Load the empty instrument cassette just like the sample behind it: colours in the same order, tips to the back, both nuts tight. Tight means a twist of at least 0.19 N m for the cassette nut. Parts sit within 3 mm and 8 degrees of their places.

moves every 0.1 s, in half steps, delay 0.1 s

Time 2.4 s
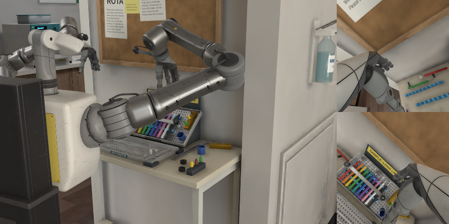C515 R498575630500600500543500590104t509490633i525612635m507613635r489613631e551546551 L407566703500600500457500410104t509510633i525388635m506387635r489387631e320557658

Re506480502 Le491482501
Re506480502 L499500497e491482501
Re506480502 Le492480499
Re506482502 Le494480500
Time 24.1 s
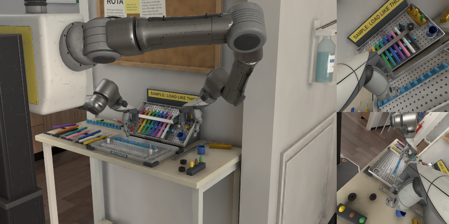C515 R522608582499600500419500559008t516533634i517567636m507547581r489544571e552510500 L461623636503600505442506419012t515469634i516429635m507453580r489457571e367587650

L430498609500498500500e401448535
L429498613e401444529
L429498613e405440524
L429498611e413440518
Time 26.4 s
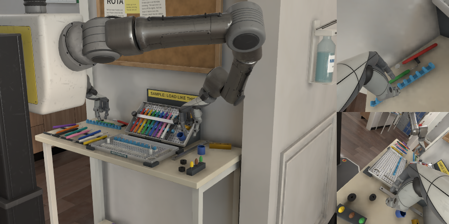C515 R521608582500600500419500559008t516533634i517567636m507547581r489544571e552510500 L419626706503600504444505417012t515469634i516429635m507453580r489457571e319554660

L499508497
L496518499
L496524499500498500500
L498524499
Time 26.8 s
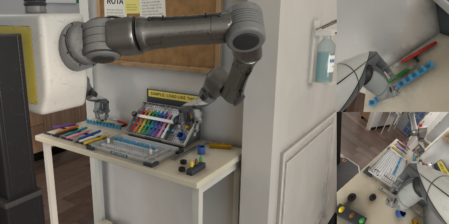C515 R521608582500600500419500559008t516533634i517567636m507547581r489544571e552510500 L419629706502600504444505417012t515469634i516429635m507453580r489457571e320555660

L499522497
L499516497
hold
hold
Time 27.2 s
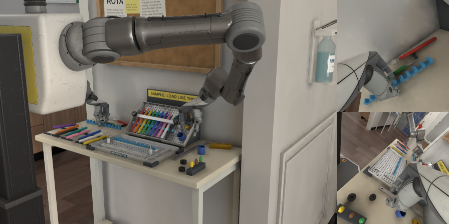C515 R521608582500600500419500559008t516533634i517567636m507547581r489544571e552510500 L419633706502600504444505417012t515469634i516429635m507453580r489457571e320559659

hold
Lt500497500i500503500
Lt501495500i500505500
hold
Lt501496500i501505500
Lt501496500i501505500
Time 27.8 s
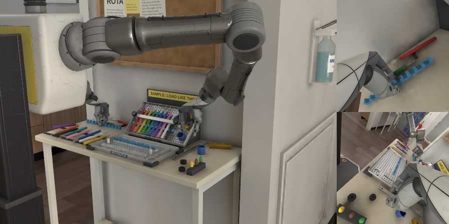C515 R521608582500600500419500559008t516533634i517567636m507547581r489544571e552510500 L419633706503600504444505417006t516465634i517433635m507453580r489457571e320559659

Lt501496500i501505500
Lt500496500i500505500
Lt500498499i500503499
Lt500494498i501507497m500500498r500500498
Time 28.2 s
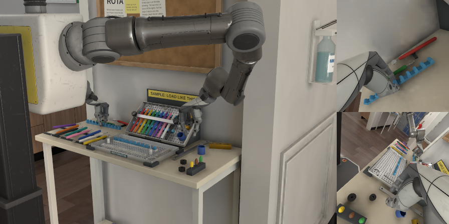C515 R521608582500600500419500559008t516533634i517567636m507547581r489544571e552510500 L419633706503600504444505417001t516462635i517437636m507453580r489457571e320559659

Lt501490496i502510496m500500496r500500497
L499494497t501489496i502510496r500500497
L499484497t501489497m500500497r500500497
L501462496t501489497m500500497r500500497
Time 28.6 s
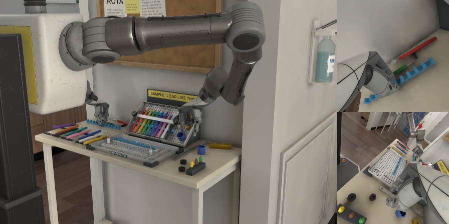C515 R521608582500600500419500559008t516533634i517567636m507547581r489544571e552510500 L419632706502600504445505417000t517462634i518439635m507453576r489457568e320558659

L503436491t500489497i501510497m500500497r500500497e495460515
L511430470t501489497m500500497r500499497
L521444440t501489497m500500497r500499497
L534468410500502500500t501490497m500500497r500499497
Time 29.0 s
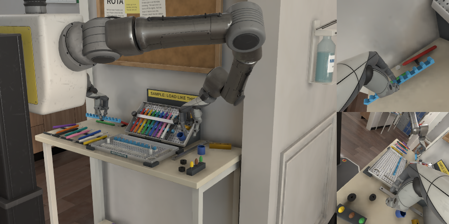C515 R521608582500600500419500559008t516533634i517567636m507547581r489544571e552510500 L420622704503600505445506417000t517461634i517438635m507453573r489456565e319552661

L543484388t501490496m500500497r500499497
L548496375t501490496m500500497e540548499
L549500371t501490496m500499497r500499498e551554499
L551500374t501490497r500498499e561562496
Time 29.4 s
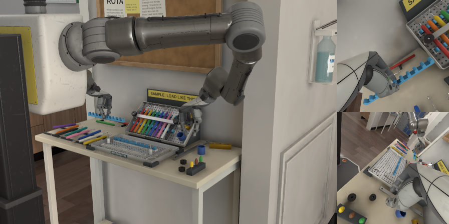C515 R521608582500600500419500559008t516533634i517567636m507547581r489544571e552510500 L428618682503600505444506417000t517461634i517438635m507452570r489455561e323558660

L551500372497502501500t501490497e571568491
L549500371t500490497e581572486
L549500371t501489497e589572480
L549500371500502500500t501489497e598572473
